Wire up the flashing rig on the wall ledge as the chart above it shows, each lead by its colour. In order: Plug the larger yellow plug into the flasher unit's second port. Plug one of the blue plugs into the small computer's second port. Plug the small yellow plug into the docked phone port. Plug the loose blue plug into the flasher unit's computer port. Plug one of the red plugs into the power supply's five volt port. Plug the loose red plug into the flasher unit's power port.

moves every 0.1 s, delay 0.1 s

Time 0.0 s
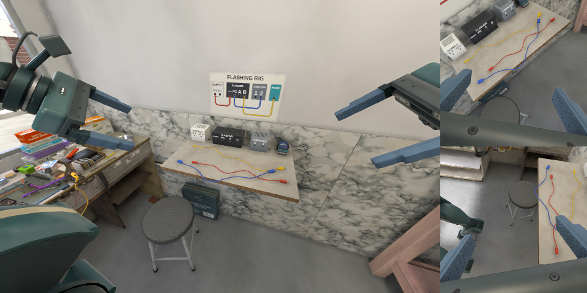C531 R558535304430568523506474596110e621543238 L447539323556563553537539415110e373535241 E525531

hold
B502499503
B509497513
B518493526
B527490538
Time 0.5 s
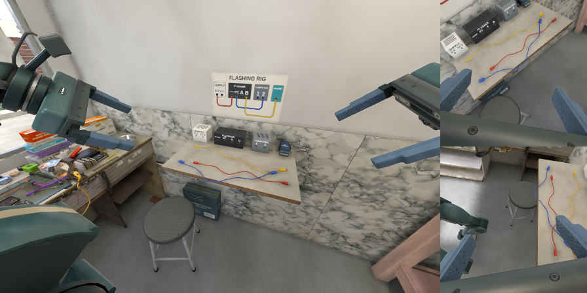C531 R558535304430568523506474596110e622543239 L447539324556563554537539416110e373535241 E525531

B535488548
B543486559
B548485567
B552484572
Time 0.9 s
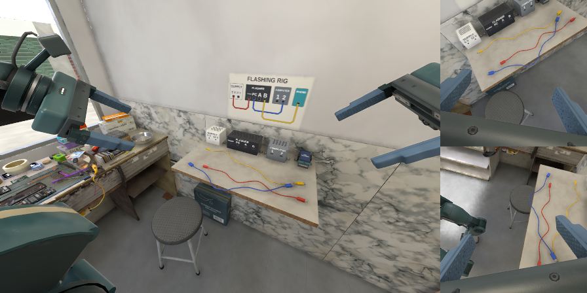C531 R558535304430568523506474596110e621543239 L446539323556563553537539416110e372535241 E525531

B555483576
B556483578
B554483576
B552484572
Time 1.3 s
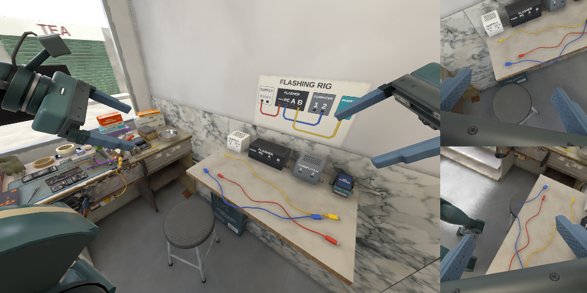C532 R558535304430568523506474596110e621543238 L446539323556563553537539415110e372535241 E525531

B548485567
B543486560
B536488552
B529490541
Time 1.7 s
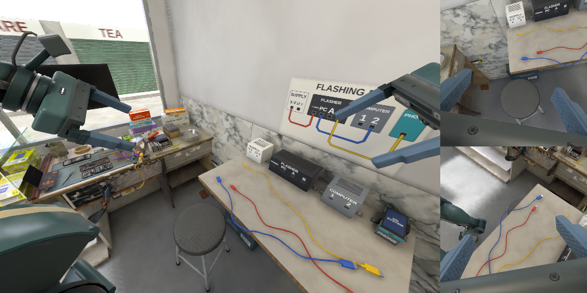C532 R558535304430568523506474596110e621543238 L446539323556563553537539415110e372535241 E525531

B520493529
B511496516
hold
hold
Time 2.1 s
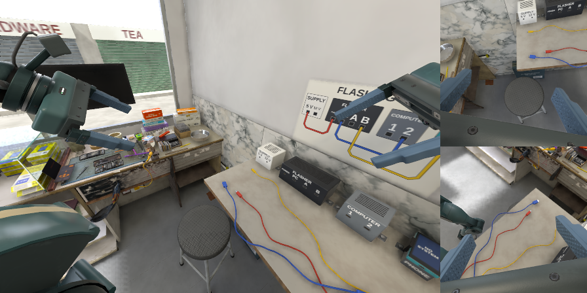C532 R558535304430568523506474596110e621543238 L446539323556563553537539415110e372535241 E525531

hold
hold
hold
E494501
E473504
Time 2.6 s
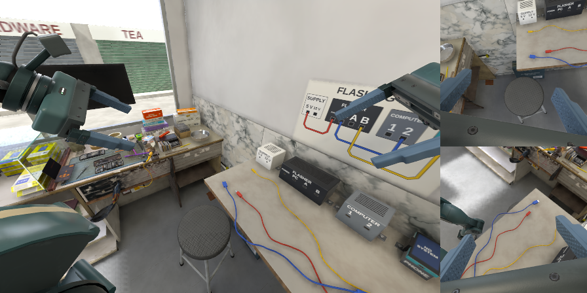C532 R558535304430568523506474596110e621543239 L446539323556563554537539416110e372535241 E525531

E441509
E406514
E381518
E369520
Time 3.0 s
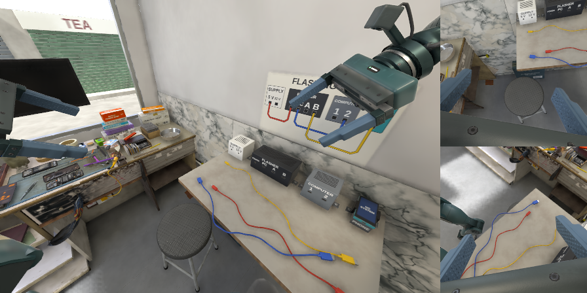C534 R529533319427568499475474593110e610542278 L417537302536563569562539432110e374533200 E506534

E372519
E391516
E424511
hold
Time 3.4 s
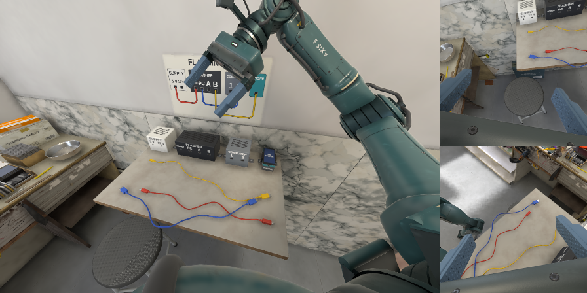C539 R480532323436568465434474570110e571540324 L390535255499563577587539469110e400531144 E478538

hold
hold
hold
hold
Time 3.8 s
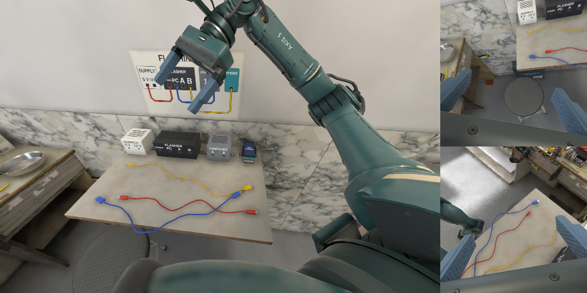C539 R474531322438568461430474566110e565540329 L388535248494563577589539475110e405531138 E475539

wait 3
L500500501
L499501504500501499500
L498502507
L498502509501502498500e488504507
L498502512501502497500e484506509
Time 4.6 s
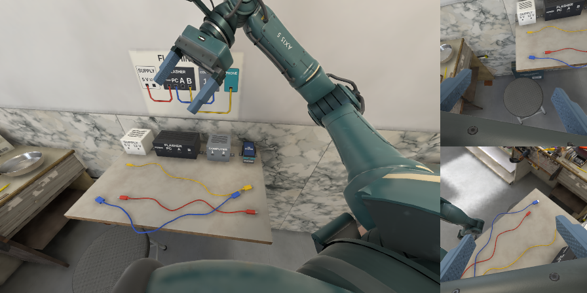C539 R474531322438568461430474566110e565540329 L388536250496563577589538474110e401532140 E475539

L498503515501502497500e480506514
L498505518501503496500e479506515
L498506521501503496500e479504517
L498508524501503495500e477505521
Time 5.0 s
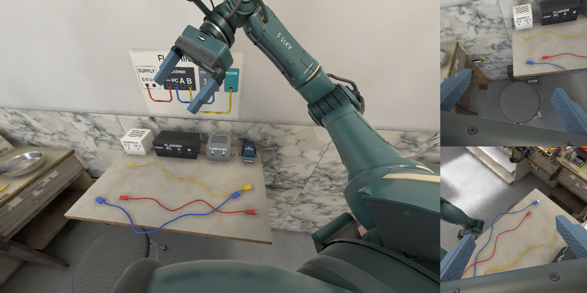C539 R474531322438568461430474566110e565540329 L387537257503562578590533471110e393534147 E475539

L500509527500504495500e474507525
L502510530500505495500e473509528
L505512533500505494500e473511532
L507514537500505493500
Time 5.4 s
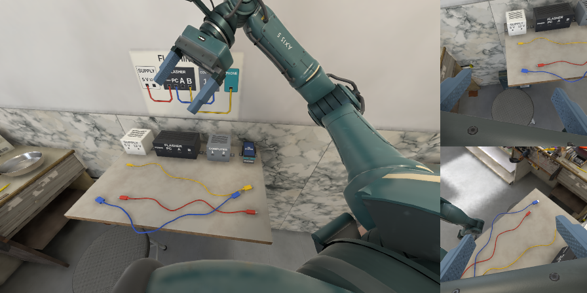C539 R474531322438568461430474566110e565540329 L387542269513561578590526465110e381538159 E475539

L510516539499505494500
L514518541498506494500
L518519542498506494500
L523522543498506494500
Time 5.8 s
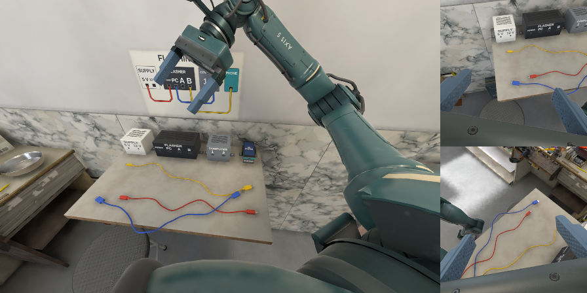C539 R474531322438568461430474566110e565540329 L392548286525561575589517457110e371543178 E475539

L528523544497506494500e486513551
L534524544496507495500e489511552
L538525542497507496500e495512554
L543526540496507496500e499514555
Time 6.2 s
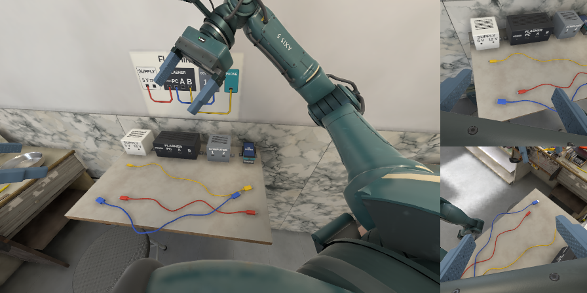C539 R474531322438568461430474566110e565540329 L405558305537562569585508447110e366548201 E475539

L548526538496507496500
L554527536496508497500
L558527532496508498500
L560526528497508499500
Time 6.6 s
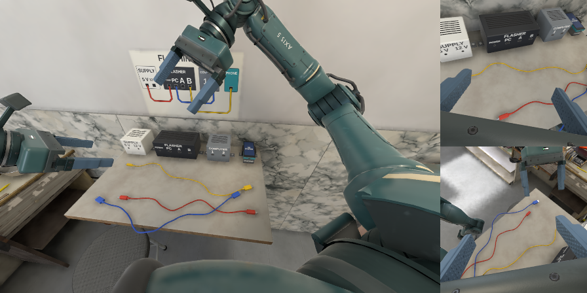C539 R474531322438568461430474566110e565540329 L426570321548564560578500438110e370555225 E475539

L563525524497508500500
L564524519497508500500
L565522514498508500500
L564521510498508500500
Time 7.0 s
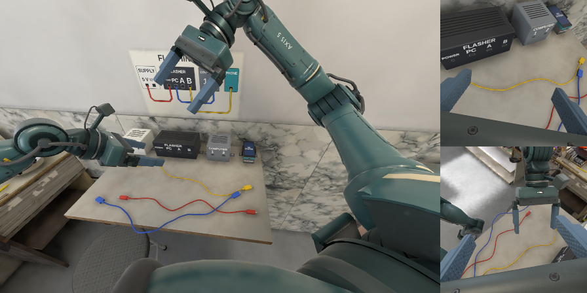C539 R474531322438568461430474566110e565540329 L453581330555567550570496429110e381560246 E475539

L564519506498508501500
L562517502499508502500
L560516498500508502500
L557514496500507501500e532503526
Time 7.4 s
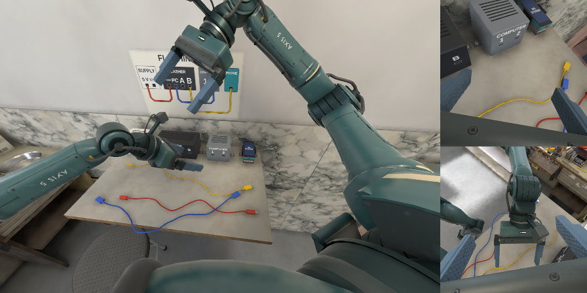C539 R474531322438568461430474566110e565540329 L481589333559569542561496421110e395563261 E475539

L554512494500506501500e531501523
L548510493501506501500
L545508491501506501500
L539507491501505501500
